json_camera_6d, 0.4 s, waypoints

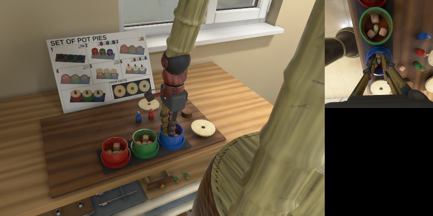R 25 83 876, -5 80 60, -39 -57 73, 19. Base. Camera 651, 6 -80 -59
{"arm": {"position": [0.025, 0.083, 0.876], "rotation": [-0.920, 0.194, -0.340, -0.388, -0.566, 0.727], "gripper": 0.019}, "base": [0.000, 0.000, 0.000]}

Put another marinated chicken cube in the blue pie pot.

{"arm": {"position": [0.026, 0.084, 0.877], "rotation": [-0.920, 0.190, -0.343, -0.388, -0.570, 0.725], "gripper": 0.024}, "base": [0.000, 0.000, 0.000]}
